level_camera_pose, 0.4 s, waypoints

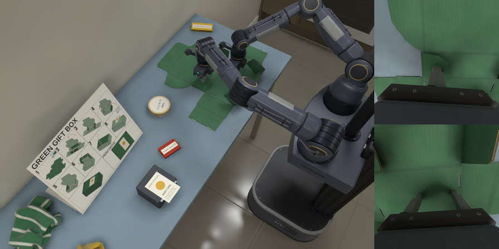R 234 1269 1091, 0 100 0, 52 0 85, 73. L 79 1252 1038, 0 100 0, 58 0 81, 0. Base. Camera 1284, 0 85 53, 100 0 0
R558817523500600500552500585073 L520813509500600500558500581000 B500500500

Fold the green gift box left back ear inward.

R559820523500600500552500585073 L519805507500600500580500560045
